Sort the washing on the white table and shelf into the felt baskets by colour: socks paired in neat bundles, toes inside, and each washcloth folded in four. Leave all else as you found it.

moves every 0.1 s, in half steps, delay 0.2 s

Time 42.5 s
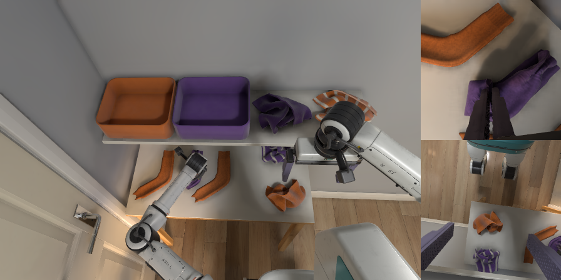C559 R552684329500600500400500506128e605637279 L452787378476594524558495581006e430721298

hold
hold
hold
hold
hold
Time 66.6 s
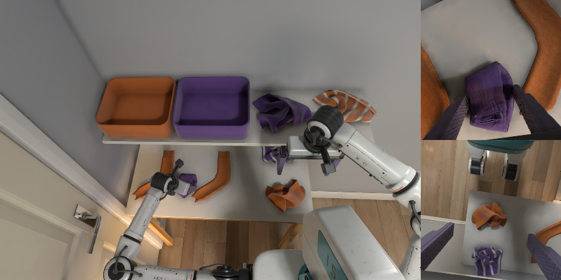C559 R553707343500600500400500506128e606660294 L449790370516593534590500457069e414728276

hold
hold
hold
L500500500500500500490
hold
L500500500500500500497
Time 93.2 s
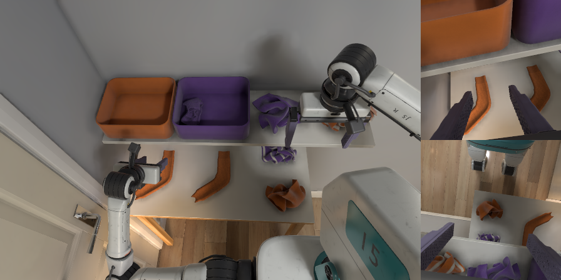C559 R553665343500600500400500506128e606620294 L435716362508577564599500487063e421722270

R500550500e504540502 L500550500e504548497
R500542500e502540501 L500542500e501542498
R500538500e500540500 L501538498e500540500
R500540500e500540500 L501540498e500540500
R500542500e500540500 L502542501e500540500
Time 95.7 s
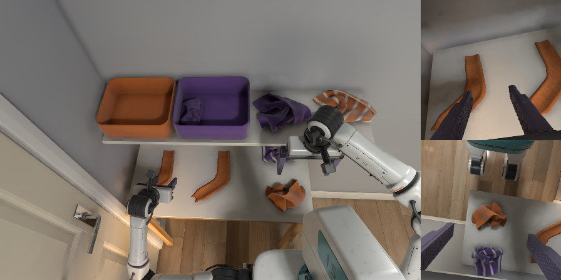C559 R553706343500600500400500506128e606660294 L434758364508576564599500487063e421762270

L483530549505498498500
L484530552507498499500
L484530552506498501500
L485530550504498500500
L489530550500498500500
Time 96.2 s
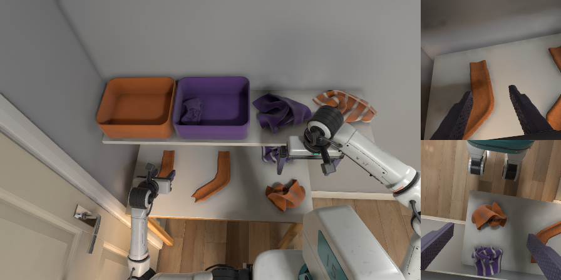C559 R553706343500600500400500506128e606660294 L430766377508573567599500489063e421761272

L493530552497500501500
L494528553496500500500
L495530551494498499500
L493530550495498502500e500476542
L493530550495498502500e512502553
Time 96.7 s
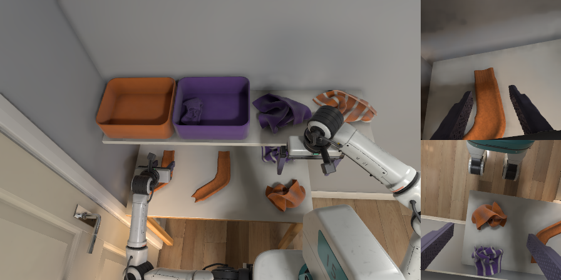C559 R553706343500600500400500506128e606660294 L427774391507575565599500490063e418752279

L493530550496498500500
L494532548496500500500
L498536537497500501500
L501536525
L500532513
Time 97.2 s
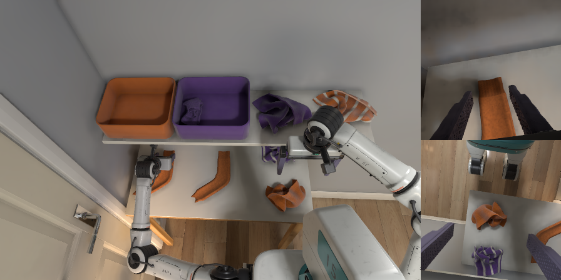C559 R553706343500600500400500506128e606660294 L426783405506579561600500490063e423755293

L500524504
L500514500
L501504498
hold
hold
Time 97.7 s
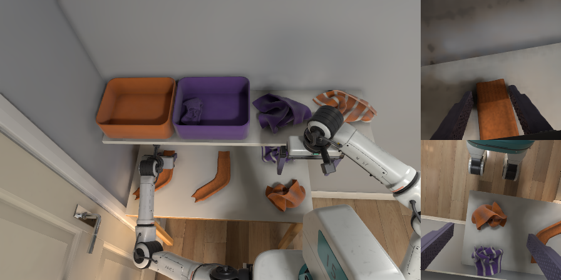C559 R553706343500600500400500506128e606660294 L426790407506579561600500491063e424757293

L500500500500500500485
hold
hold
hold
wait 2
L500500500500500500490
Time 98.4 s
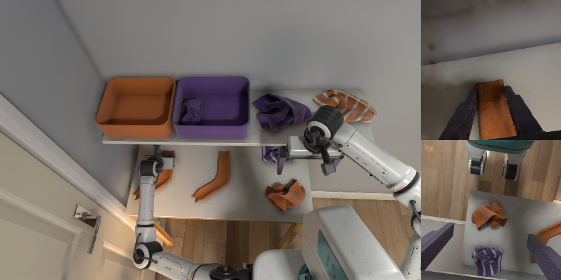C559 R553706343500600500400500506128e606660294 L426790407506579561600500491048e424757293

L500500500500500500490
L500500500500500500494
hold
hold
hold
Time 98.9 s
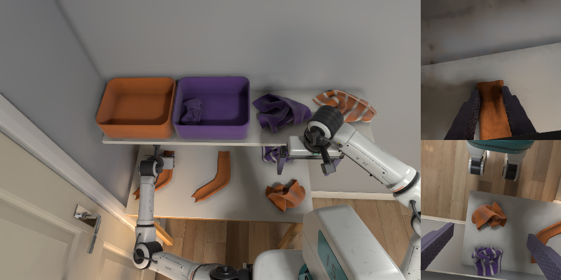C559 R553706343500600500400500506128e606660294 L426790407506579561600500491035e424757293

L500502500500500500490
L500502500500500500490
L500500500500500500495
hold
hold
hold
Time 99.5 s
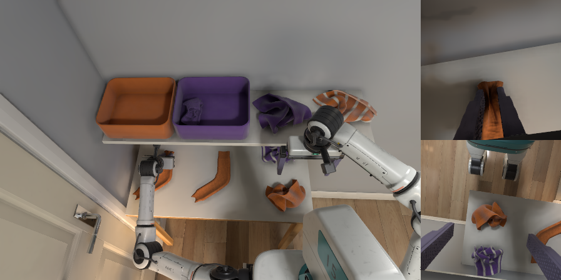C559 R553706343500600500400500506128e606660294 L426790407506579561600500491023e424757293

hold
hold
L499500502500500500497
L499500502500500500496
L500502500500500500497
hold
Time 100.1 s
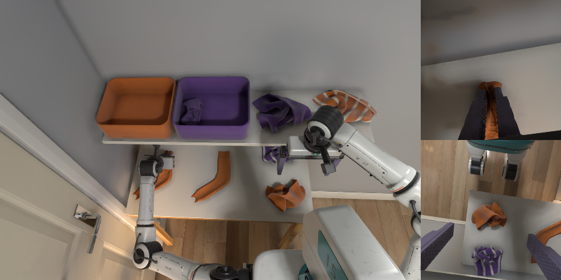C559 R553706343500600500400500506128e606660294 L426790407506579562600500491014e424757293

L500500500500500500497
hold
L500500500500500500497
hold
hold
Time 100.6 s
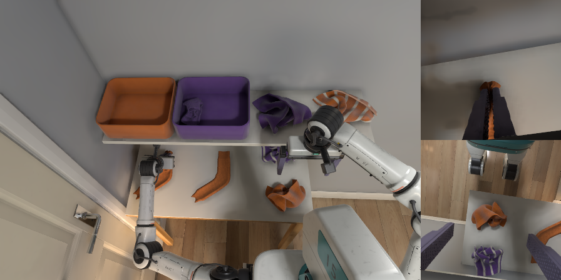C559 R553706343500600500400500506128e606660294 L426790407506579562600500491005e424758293

hold
hold
L500500500500500500508
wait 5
L500490491503500499500
L498478481507500499500
L496464471512500499500
L497458465514500498500
L498454463514500498500e480480441
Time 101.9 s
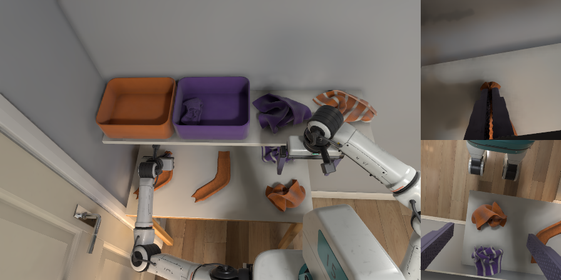C559 R553706343500600500400500506128e606660294 L425787404506576565600500491006e420755286

L498454463512502499500e489498448
L496456462509502500500
L496458462505500498500
L495458460503498499500
L495458460504500500500
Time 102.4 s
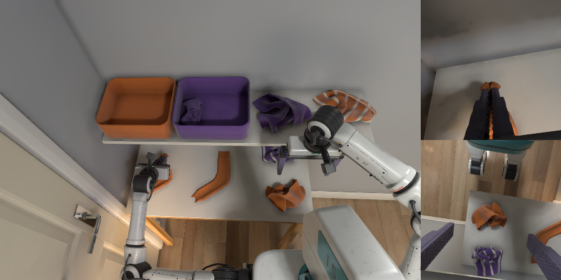C559 R553706343500600500400500506128e606660294 L424774394507568573600500490006e418755273

L495458460504500500500
L494458462503500499500
L493456463
L493456463
L491456464497500501500
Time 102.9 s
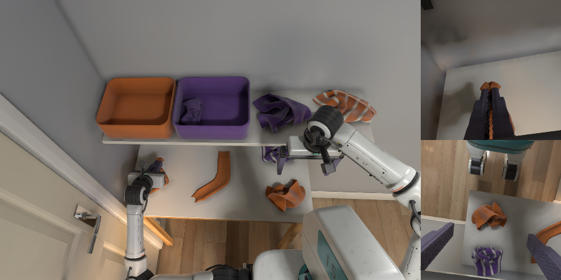C559 R553706343500600500400500506128e606660294 L423762383507565576600500491006e420760269

L487454467496500500500
L486452469494500499500
L486454469493500501500
L484454468493500501500
L486454469493500501500
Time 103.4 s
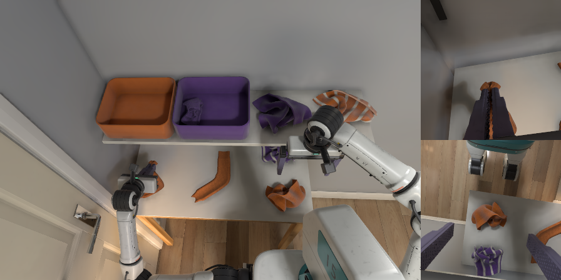C559 R553707343500600500400500506128e606660294 L420749373507568573600500491006e418755270

L488452470491500500500
L489450472488500501500
L489448477486500502500
L491450478486500502500
L503456479488500501500
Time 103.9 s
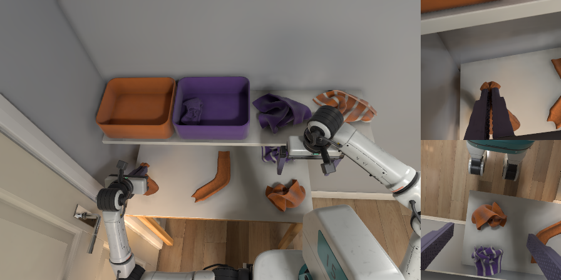C559 R553706343500600500400500506128e606660294 L416735365506574567600500490006e414742273

L517462484491498500500
L529472490493498501500
L536482495
L530488497497502501500
L524492496
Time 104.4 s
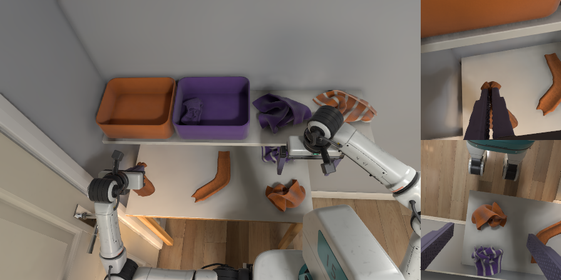C559 R553706343500600500400500506128e606660294 L420725360505580560600500491006e414730274

L514496498498500499500
hold
hold
hold
hold
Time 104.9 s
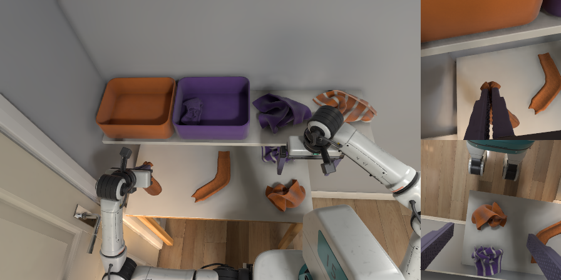C559 R553706343500600500400500506128e606660294 L425724360505581558600500491006e414728274

hold
hold
hold
hold
hold
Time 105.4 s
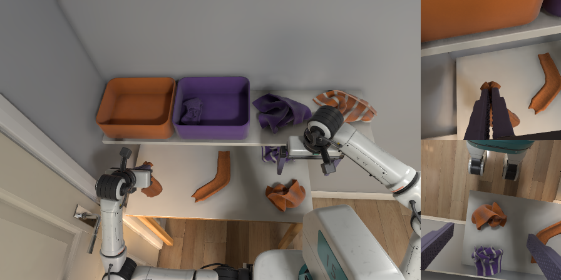C559 R553706343500600500400500506128e606660294 L425724360505581558600500491006e414728274

hold
hold
hold
hold
hold
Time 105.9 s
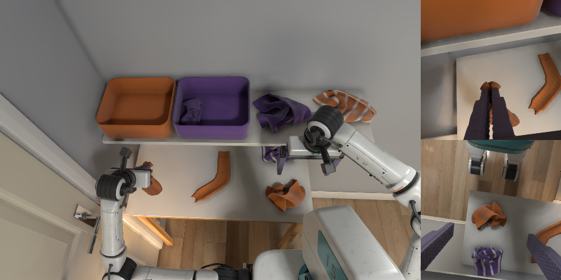C559 R553706343500600500400500506128e606660294 L425724360505581558600500491006e414728274

hold
hold
hold
hold
hold
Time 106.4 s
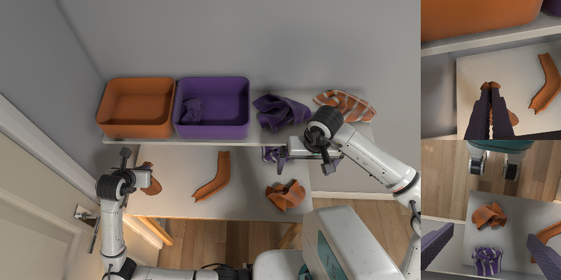C559 R553706343500600500400500506128e606660294 L425724360505581558600500491006e414728274

hold
hold
hold
hold
hold
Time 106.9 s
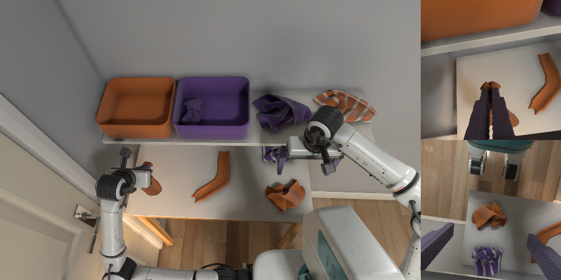C559 R553706343500600500400500506128e606660294 L425724360505581558600500491006e414728274

hold
hold
hold
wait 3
L516500499
L535500497
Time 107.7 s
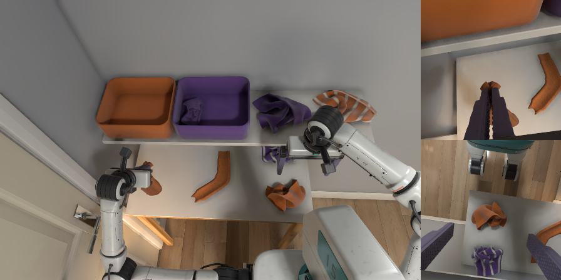C559 R553706343500600500400500506128e606660294 L425724360505581558600500491006e414728274

L553500492503500499500
L564500491
L569502491
L570502489500502500500
L569502491503502499500
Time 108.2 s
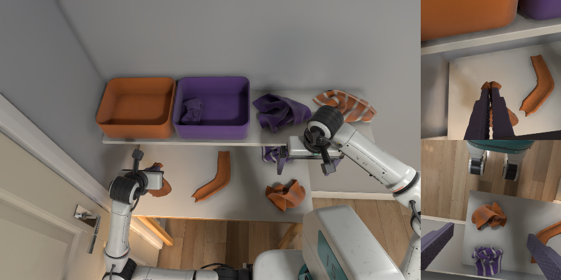C559 R553706343500600500400500506128e606660294 L437724358505580560600500491006e414727274

L569500491
L569500491
L569502491501500498500
L569506491
L567510490
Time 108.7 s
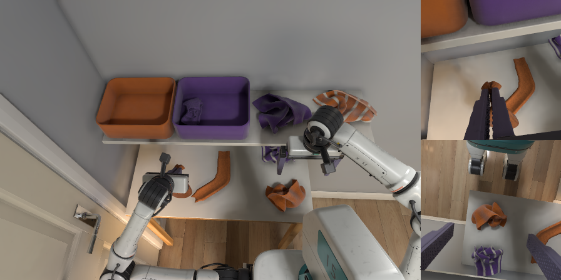C559 R553706343500600500400500506128e606660294 L456724356505579561600500491006e414720275

L560514491501502498500
L550514493
L538514494e505486509
L529510494
L514506498
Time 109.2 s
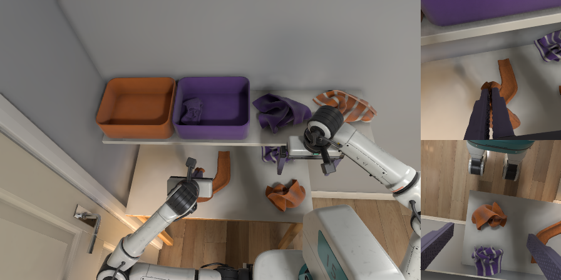C559 R553706343500600500400500506128e606660294 L473727353506579561600500491006e416712276

hold
L500500500
hold
hold
hold
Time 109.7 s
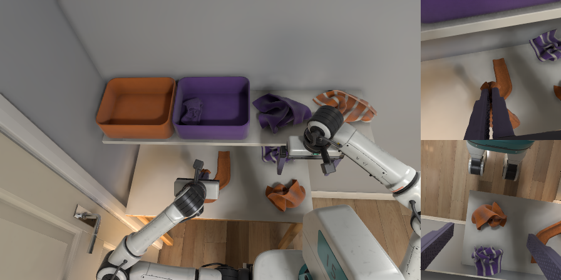C559 R553706343500600500400500506128e606660294 L476729353506579561600499491006e416712276

hold
hold
hold
hold
hold
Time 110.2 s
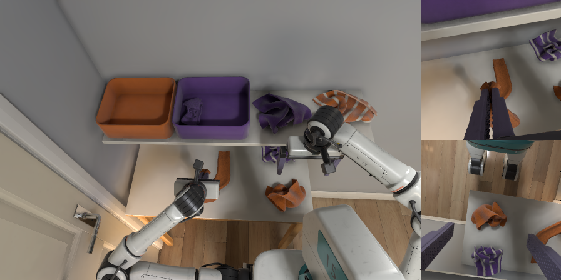C559 R553706343500600500400500506128e606660294 L476729353506579561600499491006e416712276

hold
hold
hold
hold
hold
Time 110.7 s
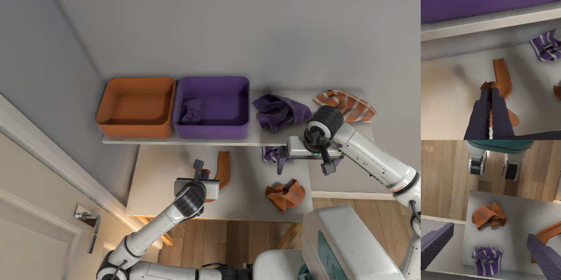C559 R553706343500600500400500506128e606660294 L476729353506579561600499491006e416712276

hold
hold
hold
hold
hold
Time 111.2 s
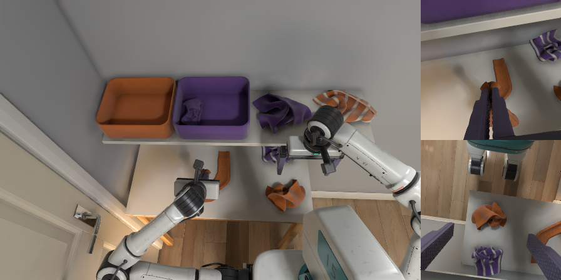C559 R553706343500600500400500506128e606660294 L476729353506579561600499491006e416712276

hold
hold
hold
hold
hold
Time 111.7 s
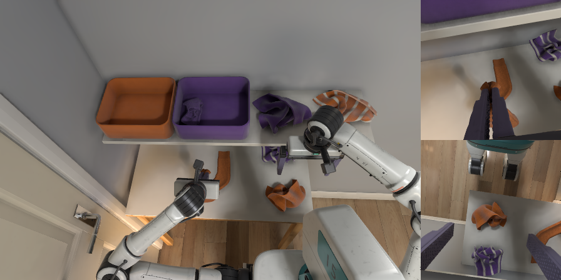C559 R553706343500600500400500506128e606660294 L476729353506579561600499491006e416712276

hold
hold
hold
hold
hold
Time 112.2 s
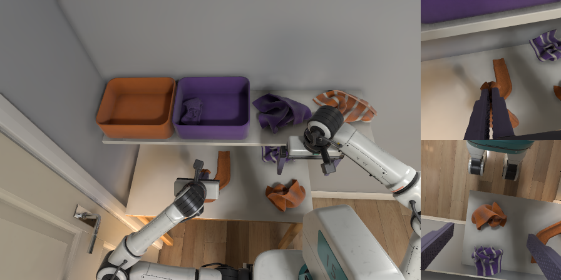C559 R553706343500600500400500506128e606660294 L476729353506579561600499491006e416712276

hold
hold
L501512503
L504526506
L505536513504500502500
L507542521506500501500
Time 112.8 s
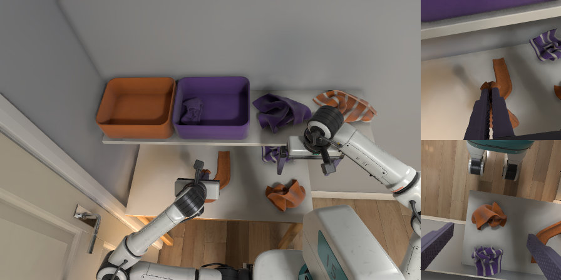C559 R553706343500600500400500506128e606660294 L476731353506579561600500491006e416713276

L508544529507500499500
L507544532510500498500
L508540535510500498500
L509538536509500500500
L511538537509500500500
